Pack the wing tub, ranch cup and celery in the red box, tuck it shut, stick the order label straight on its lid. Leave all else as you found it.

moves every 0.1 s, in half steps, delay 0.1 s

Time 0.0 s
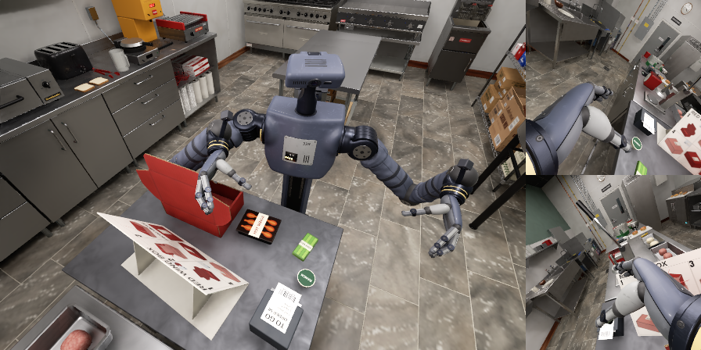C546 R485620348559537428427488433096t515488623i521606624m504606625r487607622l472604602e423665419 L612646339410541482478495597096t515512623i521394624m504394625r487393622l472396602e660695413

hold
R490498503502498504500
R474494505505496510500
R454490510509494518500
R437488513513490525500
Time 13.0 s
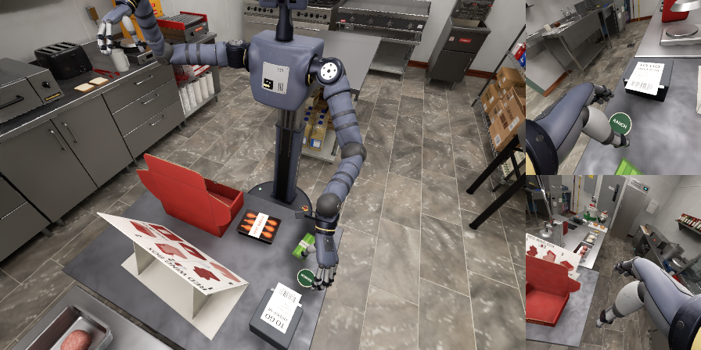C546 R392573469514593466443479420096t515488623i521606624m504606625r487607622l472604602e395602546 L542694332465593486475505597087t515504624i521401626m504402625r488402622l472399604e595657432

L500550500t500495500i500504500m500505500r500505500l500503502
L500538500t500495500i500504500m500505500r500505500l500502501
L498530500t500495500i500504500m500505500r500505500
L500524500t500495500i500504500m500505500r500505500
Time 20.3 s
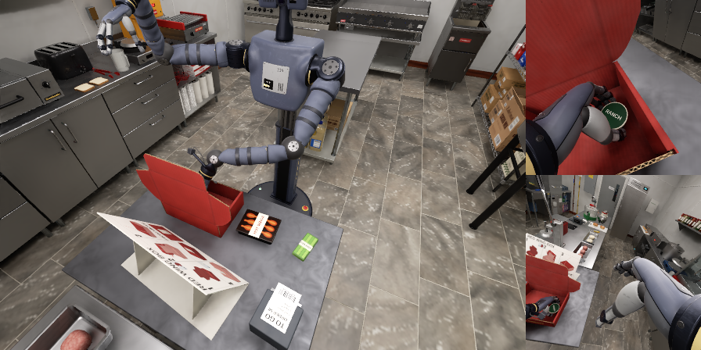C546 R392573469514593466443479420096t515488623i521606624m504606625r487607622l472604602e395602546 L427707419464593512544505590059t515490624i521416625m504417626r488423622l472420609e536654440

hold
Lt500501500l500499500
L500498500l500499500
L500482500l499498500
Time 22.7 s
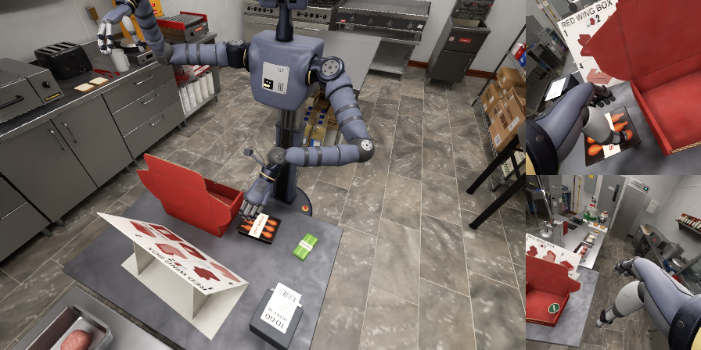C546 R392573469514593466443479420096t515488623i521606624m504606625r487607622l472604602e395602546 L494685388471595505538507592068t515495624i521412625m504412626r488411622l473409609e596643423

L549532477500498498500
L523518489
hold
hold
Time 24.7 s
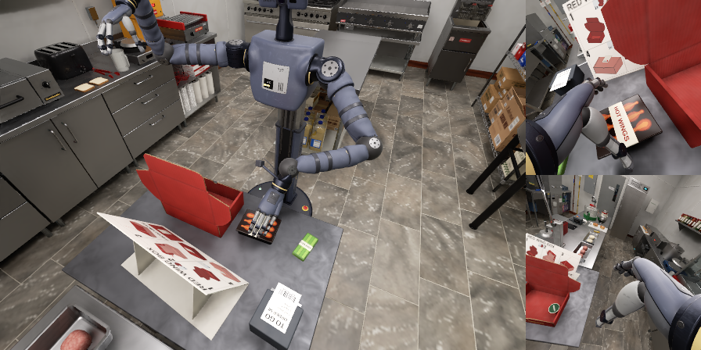C546 R392573469514593466443479420096t515488623i521606624m504606625r487607622l472604602e395602546 L503694384472596504537507593096t515532610i521375611m504374612r488375609l470379588e604643426

L500552500t500497502i500504503m500504504r500504504l501504504
L500546500t500497502i500505504m500505504r500505504
L500536500t500497502i500505504m500505504r500506504l501503503
L500530500t500497502i500504503m500505504r500506504l500504504e496506502
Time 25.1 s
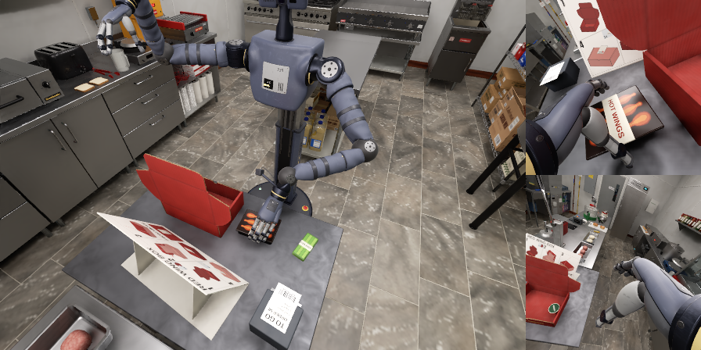C546 R392573469514593466443479420096t515488623i521606624m504606625r487607622l472604602e395602546 L503705383472596504537507593096t515529613i521380615m504380617r488380614l472384593e602648428

L500518500t500497502i500505504m500505504r500506504l500505504
L500508500t500496502i500506503m500506503r500506503l500505504
Lt500496502i500506503m500506503r500506503l500505503
Lt500496502i500506503m500506503r500505503l500505503
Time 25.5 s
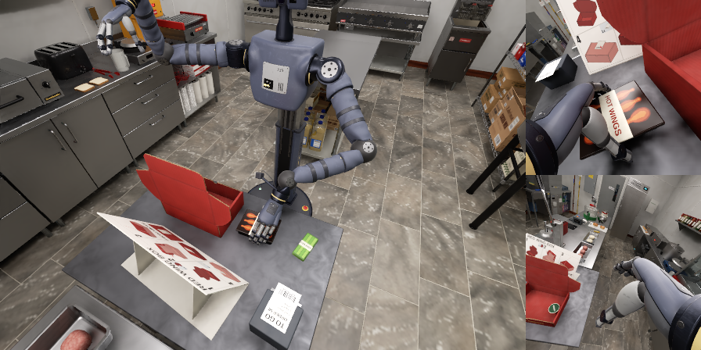C546 R392573469514593466443479420096t515488623i521606624m504606625r487607622l472604602e395602546 L503708383472596504537507593096t515524616i521387620m504387621r488388619l472389598e602649428

Lt500496503m500505503r500504503l500499500
Lt500496502i500503502m500505502r500505502
Lt500496502i500500501m500505501r500506501
Lt500499501i500499500m500505501r500501500
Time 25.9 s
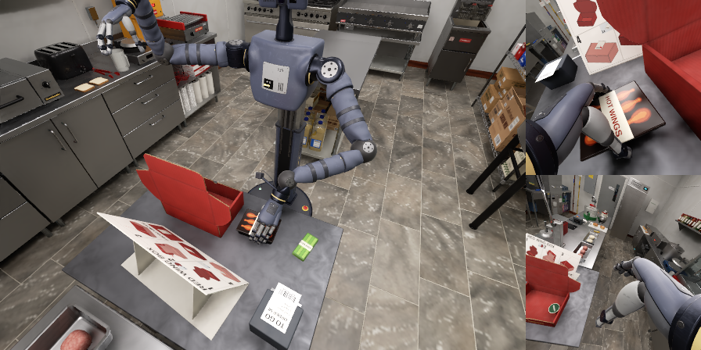C546 R392573469514593466443479420096t515488623i521606624m504606625r487607622l472604602e395602546 L503708383472596503537508593096t515519619i521390622m504393625r488393621l472389598e602649428

Lm500505500
Li500501500m500506500
Lt500498501i500503501m499500500
Lt500484505i500513505m500502501r500502501
Lt500470506i500520506m500507501r500503501l500501501
Li500519506r500504501
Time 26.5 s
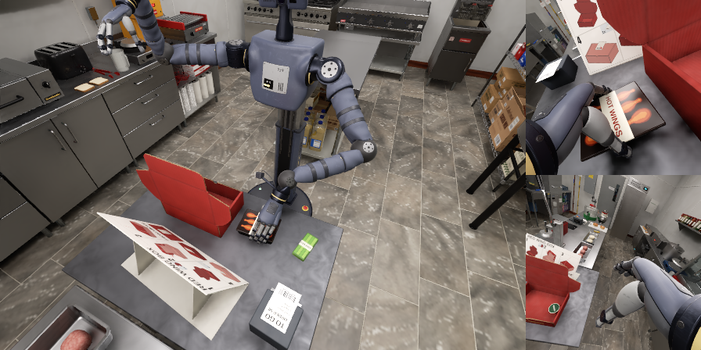C546 R392573469514593466443479420096t515488623i521606624m504606625r487607622l472604602e395602546 L503708383471596503537508593096t515518620i521390622m504397625r488393622l472389598e602649428

L500494500t500478505i499516505r500504501
L500476498t499481504i499517505m500508501r500505501l500505504
L500452500t499480504i499518506
L502432508500502502500t499477504i500518505m501509500r500505501
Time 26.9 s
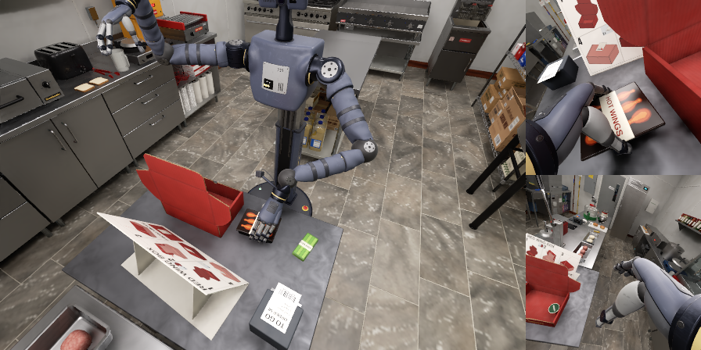C546 R391573468514593466443479420096t515488623i521606624m504606625r487607622l472604602e395602546 L503705383472596504537507593096t516515621i521390623m503398626r488394622l472392600e602648428

L497420518500506504500t498476504i500519505r500505501l500502501
L482410529498508506500t497474504i500520506m501510500
L458418534498508506500
L434436538500508504500t496472504i499521506r500505501l500501500e457494478
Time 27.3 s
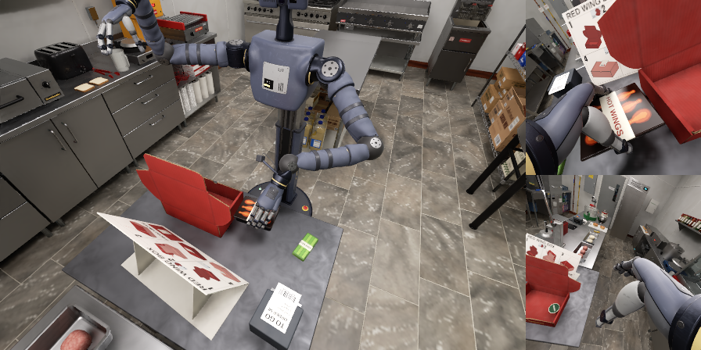C546 R392573469513593466443479420096t515488623i521606624m504606625r487607622l472604602e395602546 L500688388469595504540509591096t517515622i521390622m503398626r487395621l472393600e605643426

L416456536e433504478
L408472535500504500500t495470503i499522506m502512500r501507502l500501501e417514482
L406484533e409518489
L404492533500502498500t494468503i500524507m503514501e402516493
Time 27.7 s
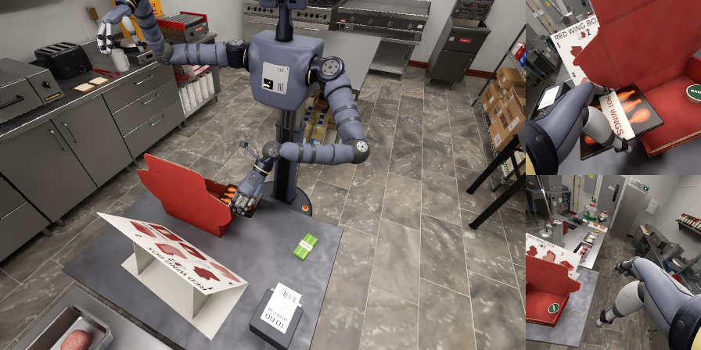C546 R391573468514593466443479420096t515488623i521606624m504606625r487607622l472604602e395602546 L482680396468595506544509589096t517514622i521389622m503396625r488394621l472391599e592644422

L404500531500500496500t494468503i499525507m503515501l500504503e398512499
L404506531500498496500e396508505
L413506527500498496500
L433506522500500496500t493467503i499526507r500509502l500505503
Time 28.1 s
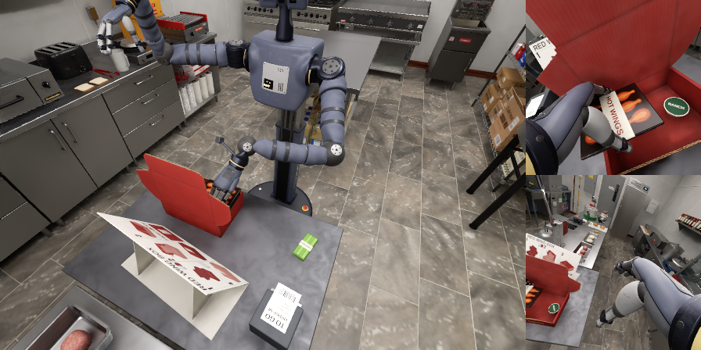C546 R392573468513593466443479420096t515488623i521606624m504606625r487607622l472604602e395602546 L461681402471595506544508590096t517514622i521389622m503396626r488394621l472391599e570647422

L461504514
L486502507
Lm503516500r501509502l500503502
hold
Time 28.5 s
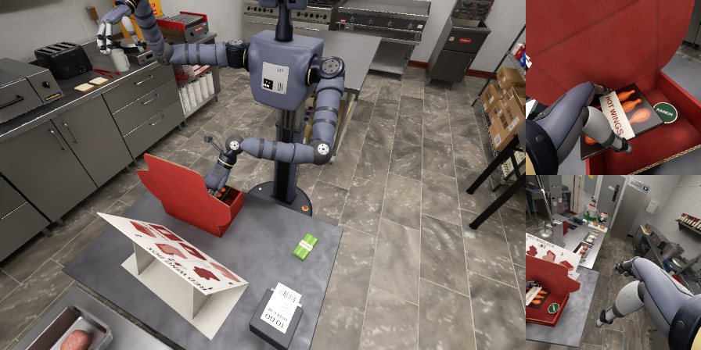C546 R391573469514593466443479420096t515488623i521606624m504606625r487607622l472604602e395602546 L454682405472596506544507589096t517514622i521390622m503396626r487394621l472392600e559647424

L502496500500498500500t492468502
hold
hold
L494514504500502500500
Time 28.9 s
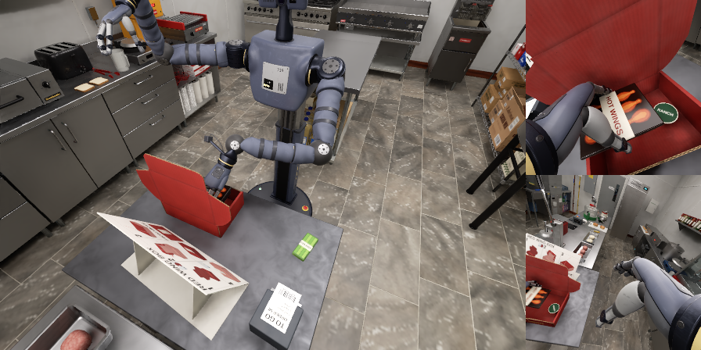C546 R391573468514593466443479420096t515488623i521606624m504606625r487607622l472604602e395602546 L454682404472596506543507590096t516514622i521389622m503396626r488394621l472391599e559647424

L490534505l499505503
L494552504500502500500
L498558502
L500562502t492469502m503516500r501510502l499502501e501518514
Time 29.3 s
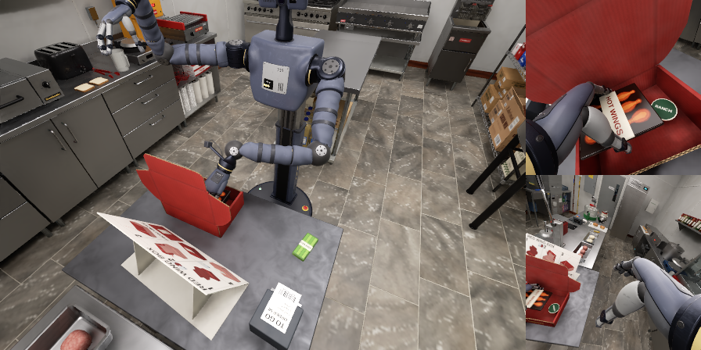C546 R391573468514593466443479420096t515488623i521606624m504606625r487607622l472604602e395602546 L452690405473596506545507589096t515514622i521390622m503396626r488394621l472391599e558650426

L502560502e501516512
L502552500e499516512
L502542500
L500530500
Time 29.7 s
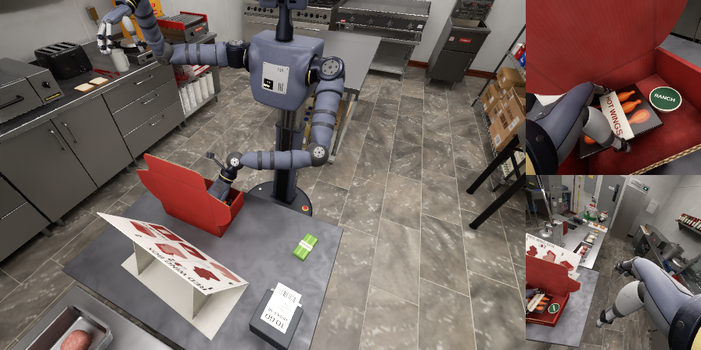C546 R392573468514593466443479420096t515488623i521606624m504606625r487607622l472604602e395602546 L452703405472596506545507589096t514514622i521390622m503396626r488394621l472391599e558654429

L502522502t493470502m504517500r500511503l499503502
L502512502
hold
Lt494471503i498525507l500503502
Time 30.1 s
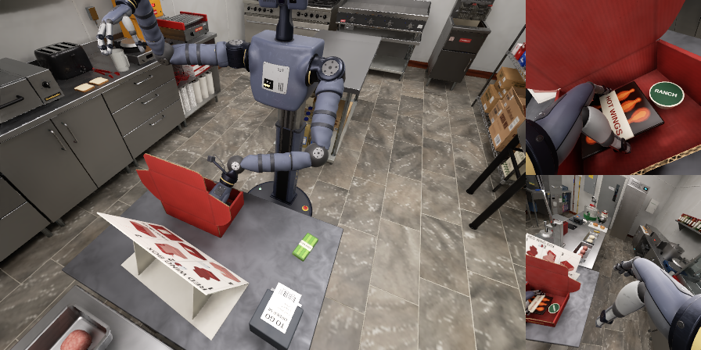C546 R392573469514593466443479420096t515488623i521606624m504606625r487607622l472604602e395602546 L453706405472596507544507589096t514514622i522389622m504396626r488394621l471392599e558656430

hold
L500504500t495478503i499519506m502513501r501508502l500502501
Lt498492502i500506503m501504501r500503501l500501500
Lt500501500i500499499m500499500r500499500l500499499
Lt500501500i500498499m500498499r500498500l500497498
Lt500501500i500496498m500497499r500497499
L500504502t500499500i500495497m500496498r500496498l500495497
Lt500502498i500492495m500493496r500495497
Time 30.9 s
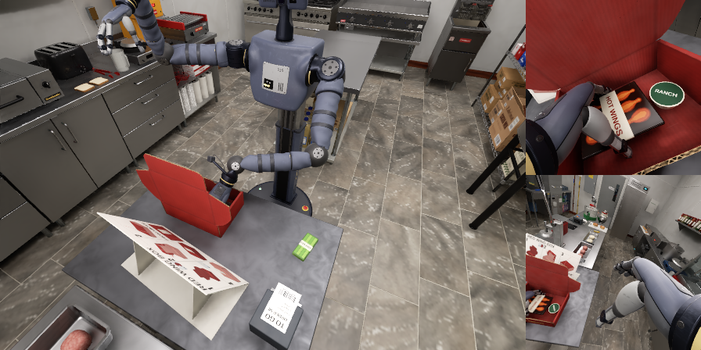C546 R392573469514593466443479420096t515488623i521606624m504606625r487607622l472604602e395602546 L453706405472596506545507589096t515520620i522387621m504393625r488391621l471390598e558656430

Lt500500499i500493495m500495497r500497498l501500500
Lt500499500i500498497m500499500r500501500l501504503
Lt500497501i500501499m500502501l500505504
L500496500i500506502
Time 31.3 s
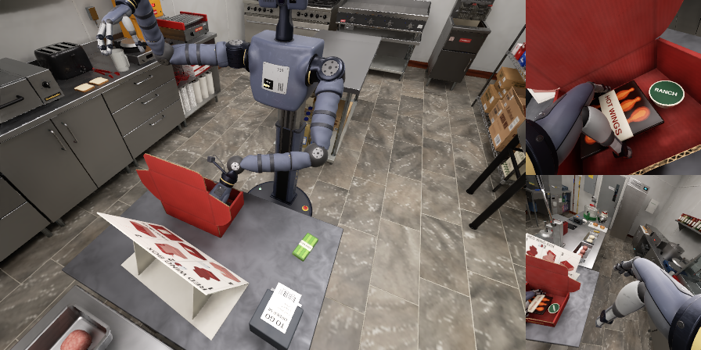C546 R392573469514593466443479420096t515488623i521606624m504606625r487607622l472604602e395602546 L452707405472596506545507589096t515519619i521382619m504387622r488387618l472388597e558656430

L500478500t500498501i500506503l500502501
L502456500l500499500
L502430500l500499499
L500414500e501466474
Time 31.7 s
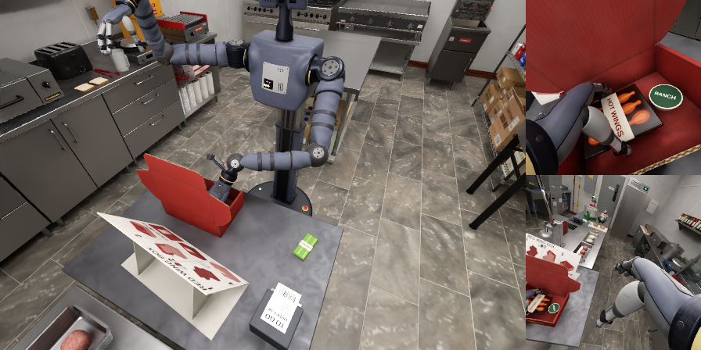C546 R392573469514593466443479420096t515488623i521606624m504606625r487607622l472604602e395602546 L452702405472596506545507589096t515517621i521389621m504389623r488389619l472393600e558655429

L500404498l500501500e496460470
L508408498500498498500e501464474
L543444486500484498500e525484485
L579486470502470498500e552502493
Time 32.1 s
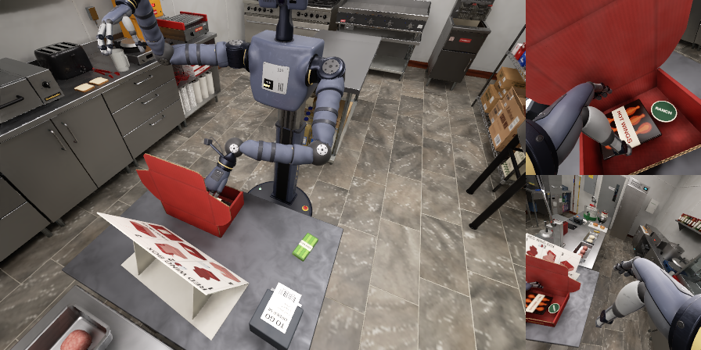C546 R392573469514593466443479420096t515488623i521606624m504606625r487607622l472604602e395602546 L453683405472596506544507590096t515516621i521390621m504389623r488389619l472392599e558648424

L596508461502464500500e562510497
L598510461502462498500
L594510461502462498500
L592510461502462498500
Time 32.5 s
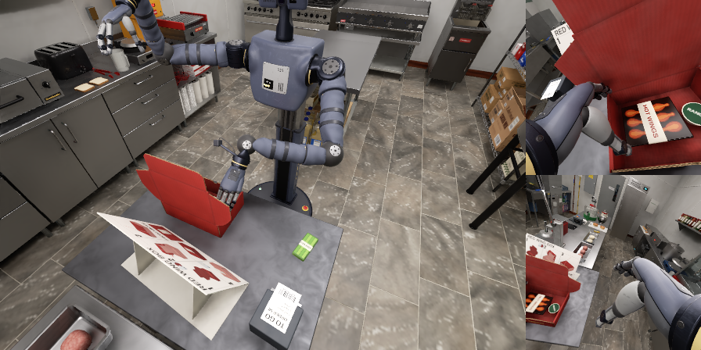C546 R392573469514593466443479420096t515488623i521606624m504606625r487607622l472604602e395602546 L472682397472596500520506598096t515516621i521390621m504389623r488389619l472392599e571649423

L592512461502462498500e554502503
L592510461500462498500e550498503
L592510461500462498500e546498506
L590510461502462498500e544498506
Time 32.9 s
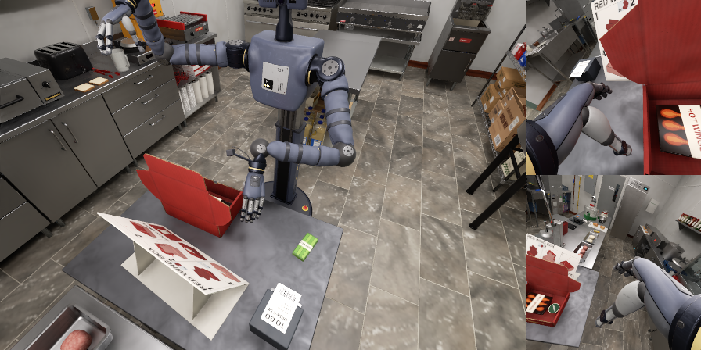C546 R391573469514593466443479420096t515488623i521606624m504606625r487607622l472604602e395602546 L492684389474596493492505600096t515516621i521390621m504389623r488389619l472392599e583650424

L590510461502462498500e542498506
L588510461502462498500e540496506
L588510461502462498500e536496506
L588512459502462498500e534494506
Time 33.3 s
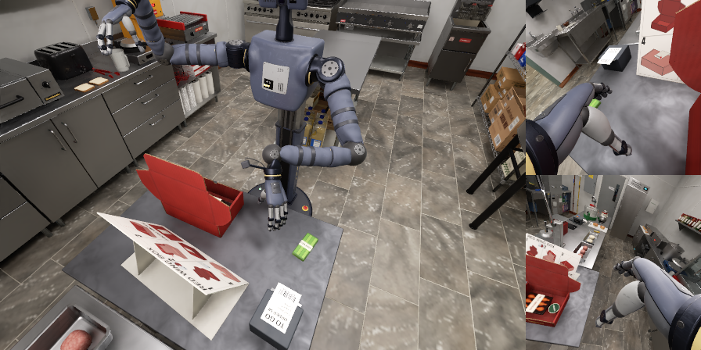C546 R392573469514593466443479420096t515488623i521606624m504606625r487607622l472604602e395602546 L511686380478597487464505593096t515516621i521390621m504389623r488389619l472392599e592649425

L588512459502462498500
L586512459500462498500
L586514459502462498500
L582514460502464498500
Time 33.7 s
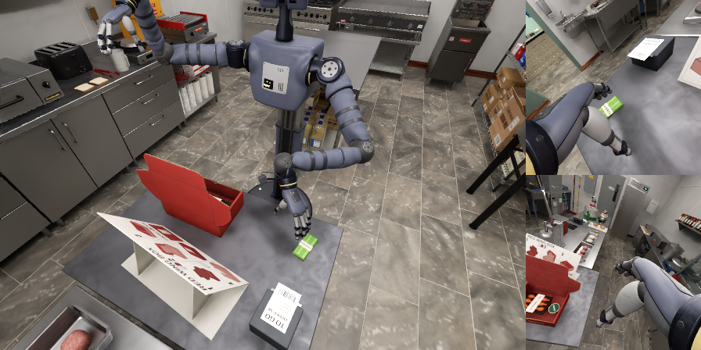C546 R392573469514593466443479420096t515488623i521606624m504606625r487607622l472604602e395602546 L530689371483597482440504580096t515516621i521390621m504389623r488389619l472392599e599648427

L566512464500470498500e514492501
L547512474500478498500e508492498
L523506485500488500500
L508502496
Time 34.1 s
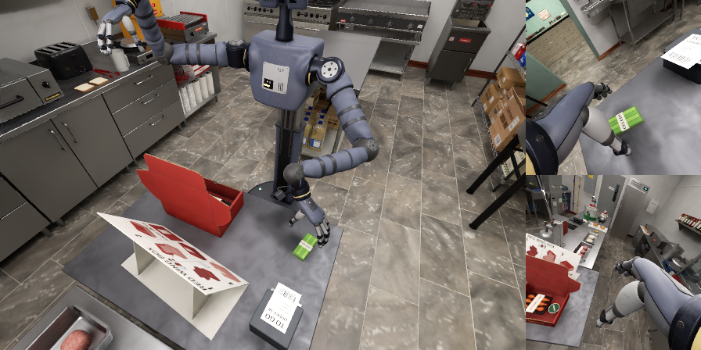C546 R392573469514593466443479420096t515488623i521606624m504606625r487607622l472604602e395602546 L545691363488597480423504564096t515516621i521390621m504389623r488389619l472392599e603647427

hold
hold
L500516500t500497502i500503502m500504502r500503502l500504503
L500536500t500489504i500510504m500512503r500511503l500510506
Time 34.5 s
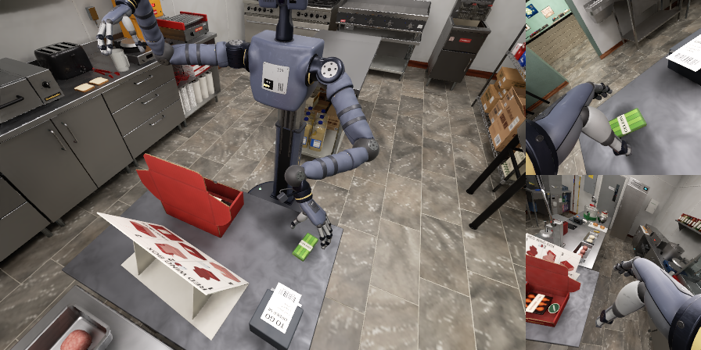C546 R392573469514593466443479420096t515488623i521606624m504606625r487607622l472604602e395602546 L546692363488597480422504563096t515516621i521390622m504389623r488389619l472392599e603647427

L500550500t500488503i500511503m500512502r500511502
L500552500t500489502i500510502m500510501r500511501
L500546502i500510501m500512500r500512500
L502538502t500499500i500506500m500510500r500511500
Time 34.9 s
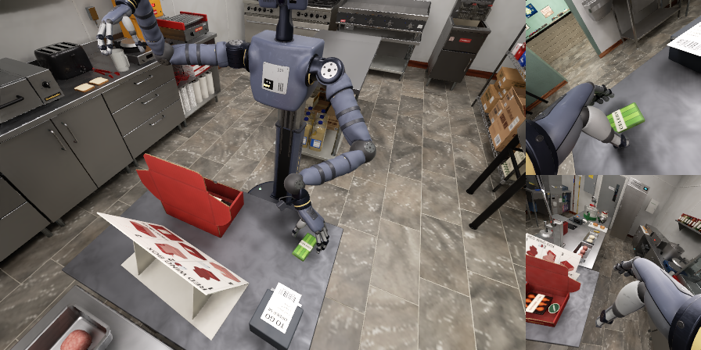C546 R392573469514593466443479420096t515488623i521606624m504606625r487607622l472604602e395602546 L546702363489597480422504563086t515503624i521402625m504403625r488402622l472402605e601650429

L500530500i500505500m500505500r500505500l500491495
L500524500t500496500i500504500m500502500r500502500
L500514500i500504500m500501500r500501500l500493496
Lt500496500
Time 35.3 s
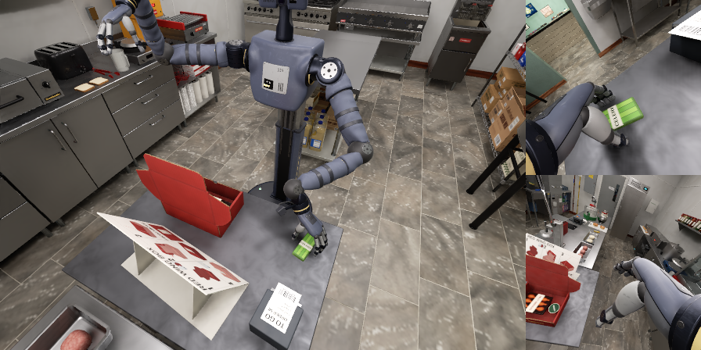C546 R392573469514593466443479420096t515488623i521606624m504606625r487607622l472604602e395602546 L546709363489597480422504563076t515501625i521410625m504411625r488410622l472394601e600653430

Lt500496500
Lt500496500
Lt500496500i500503500m500502500r500506500
Lt500496500i500505500m500505500r500505500l500504503
Lt500496500i500505500r500505500
Li500505500m500505500r500505500l500503502
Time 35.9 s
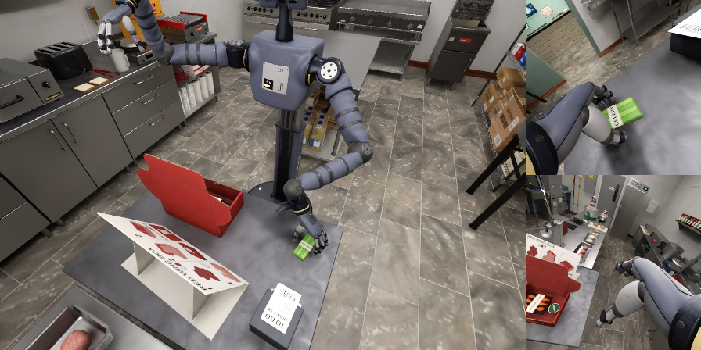C546 R392573469514593466443479420096t515488623i521606624m504606625r487607622l472604602e395602546 L546709363489597480422504563066t515494625i521414625m504413625r488415622l472394601e600653431

Lt500497500i500505500m500505500r500505500l500503502
Lt500497500i500505500m500505500r500505500l500504502
Lt500497500i500505500m500505500r500505500l500504502
Lt500496500i500505500m500505500r500505500
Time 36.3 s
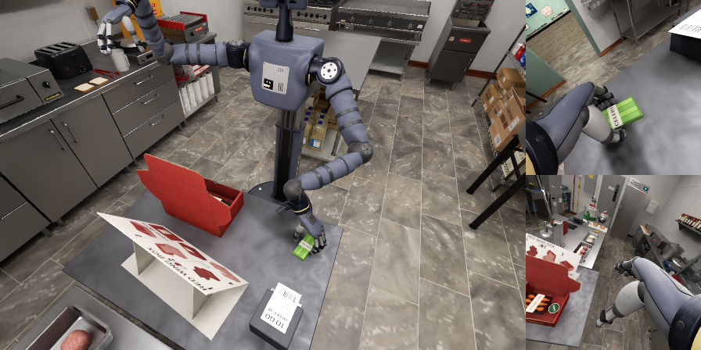C546 R392573469514593466443479420096t515488623i521606624m504606625r487607622l472604602e395602546 L546709363489597480422504563055t515490625i521420625m504420626r488421622l472399604e600653431

Li500505500m500505500r500505500l500498499
Lt500496500i500505500m500505500r500505500l500499500
Lt500501500i499500500m500505500r500505500l500501501
Li500499500m500502500r500499500
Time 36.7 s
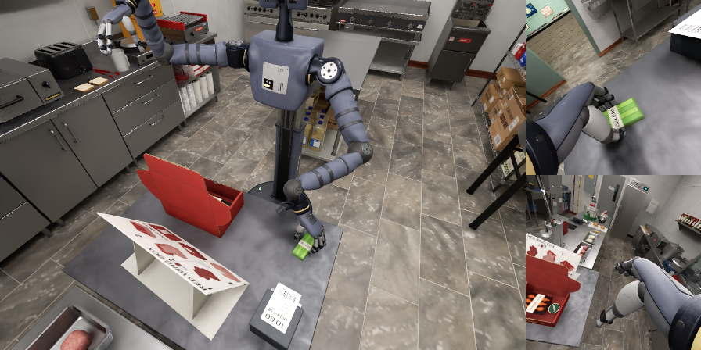C546 R392573469514593466443479420096t515488623i521606624m504606625r487607622l472604602e395602546 L546709363489597480422504563048t515488625i521425625m504425626r488426622l472400605e600653431

Lt500493499i500503499m500501499r500501500l500509504
Lt500485499i500508499m500502499l500515503
Lt500480497i500510498m500504498r500503499l500522503
Lt500482498l500520500
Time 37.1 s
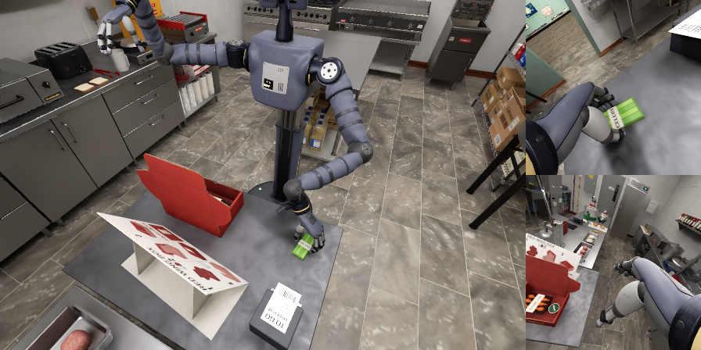C546 R392573469514593466443479420096t515488623i521606624m504606625r487607622l472604602e395602546 L546709363489597480422504563046t516488624i521426625m504426625r488427622l472410609e600653431

Lt500482497i500510498m500506498r500503499l500513500
Lm500506499
L500498500l500501500
L500482500l500501500
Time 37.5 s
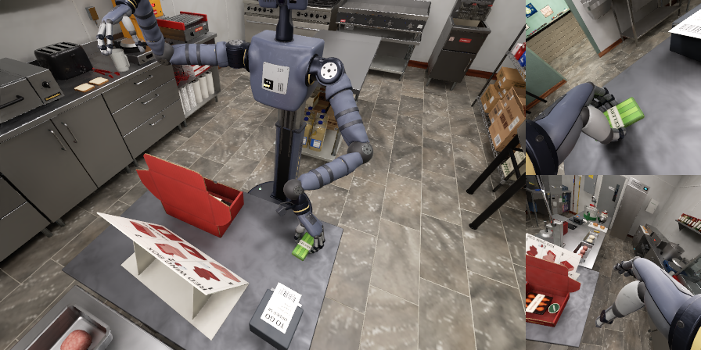C546 R392573469514593466443479420096t515488623i521606624m504606625r487607622l472604602e395602546 L546709363489597480422504563045t516487624i521427625m504427625r488428621l472429609e600653431

L498464500
L490448505500506500500e509478487
L477442513502514500500
L453442523502524500500
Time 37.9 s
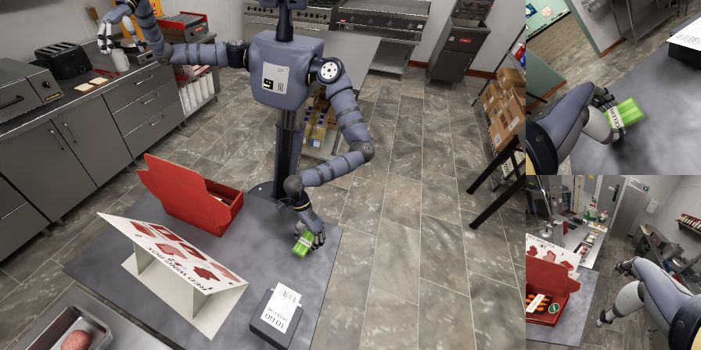C546 R392573468514593466443479420096t515488623i521606624m504606625r487607622l472604602e395602546 L545702363488597480423504564045t516487624i521427625m504427625r488428621l472429609e601650429

L434448532500532500500
L420458536500536500500
L418466536500536500500
L416472538500536500500e471496487
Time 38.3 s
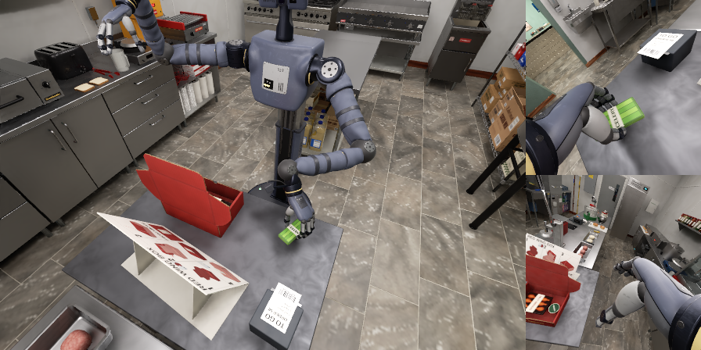C546 R392573469514593466443479420096t515488623i521606624m504606625r487607622l472604602e395602546 L532691369484597483439504579045t516487624i521427625m504427625r488428621l472429609e599648427

L414476539500536500500
L414480541500536500500
L414482541500536500500
L412484541500538500500
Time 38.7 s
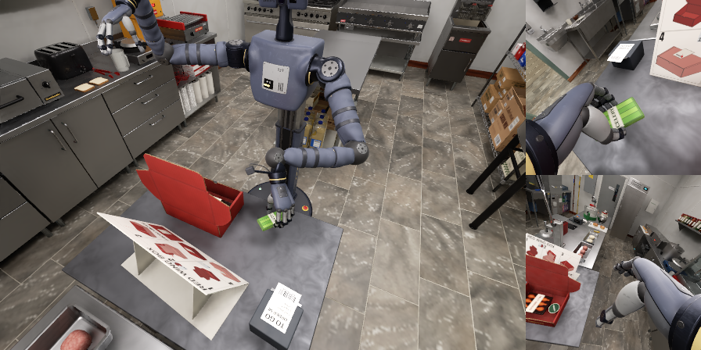C546 R392573469514593466443479420096t515488623i521606624m504606625r487607622l472604602e395602546 L514686378481597488462504592045t516487624i521427625m504427625r488428621l472429609e592648425

L412486539502536502500e455498490
L412490541502536502500t498482498r500502500l501501500e453496490
L412490541500536500500e452496493
L412492541500536500500e450498495
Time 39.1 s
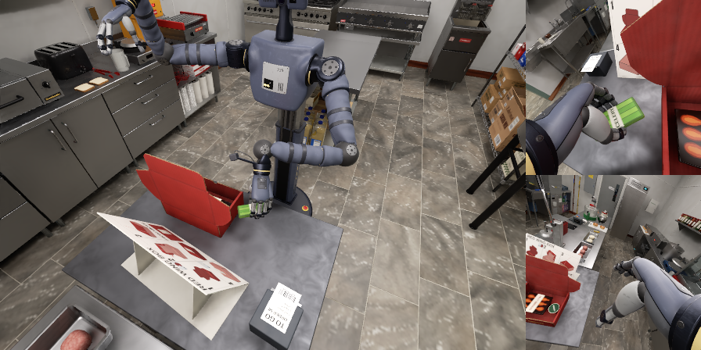C546 R392573469513593466443479420096t515488623i521606624m504606625r487607622l472604602e395602546 L494683387478597494489503599045t516487624i521427625m504427625r488428621l472429609e582649423

L412494539500536502500e448498497
L412496539500536502500e446498501
L412496541500536500500e444494501
L414498541500536500500e444494503
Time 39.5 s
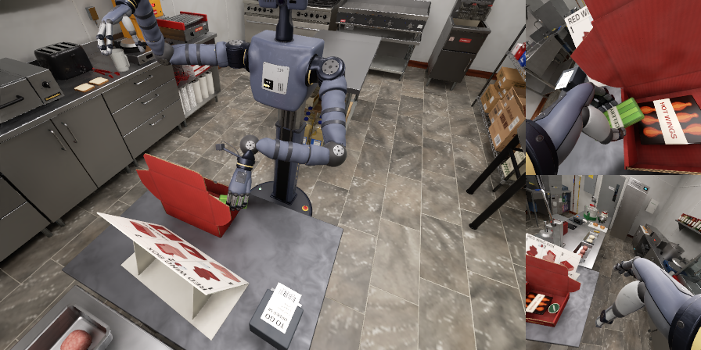C546 R392573469514593466443479420096t515488623i521606624m504606625r487607622l472604602e395602546 L475682396478598500516503599045t515487624i521427625m504427625r487427622l473429609e570648422

L416502538500534502500e446496505
L432504532500528502500e454496506
L451504523500520500500e466496506
L475502511500510500500t500481497m500505499l499500500
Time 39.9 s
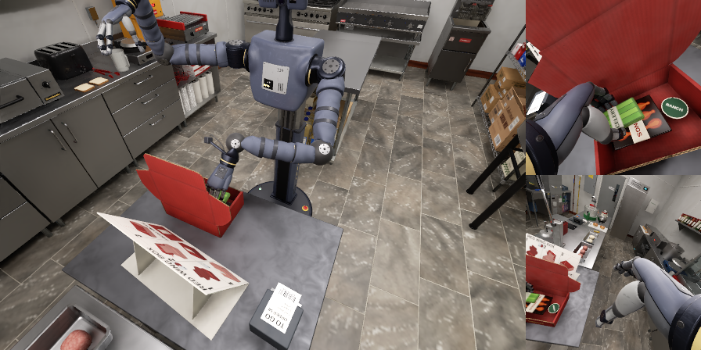C546 R391573469514593466443479420096t515488623i521606624m504606625r487607622l472604602e395602546 L457682404479598506540503592045t515487624i521427625m504427625r487427622l473429609e559647423

hold
L502500500500500502500
hold
hold
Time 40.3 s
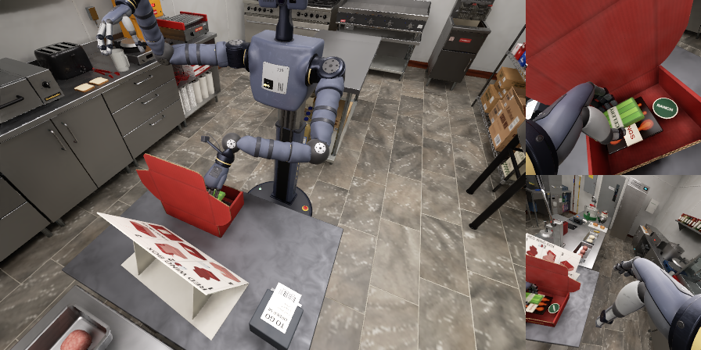C546 R392573469514593466443479420096t515488623i521606624m504606625r487607622l472604602e395602546 L454683406479598507544503590045t515487624i521427625m504427625r487427622l472428609e556646424

L500516500500502500500
L502534500500504500500
L502548500
L502552498
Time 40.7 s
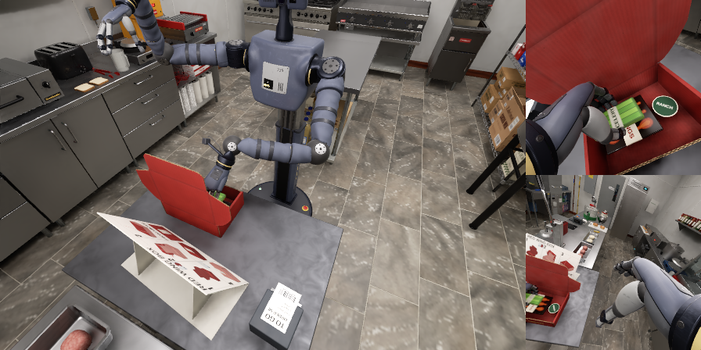C546 R391573469514593466443479420096t515488623i521606624m504606625r487607622l472604602e395602546 L454686406479597507545503589045t515487624i521427625m504427625r487427622l472428609e557648425

L500548500
L500538500
L500528502
L502520500
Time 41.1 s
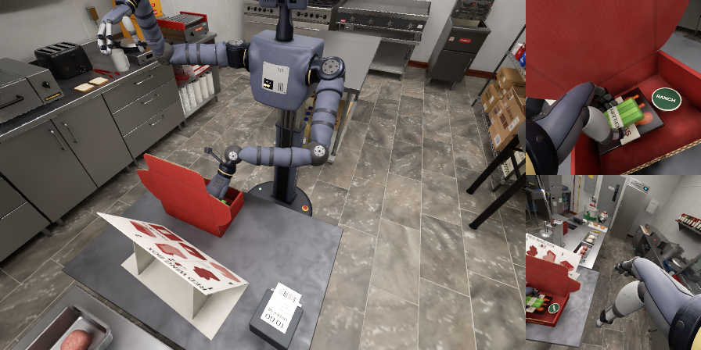C546 R392573469514593466443479420096t515488623i521606624m504606625r487607622l472604602e395602546 L454696405479597508545503589045t515487624i521427625m504427625r487427622l472428609e557652427

L502512500
hold
hold
hold
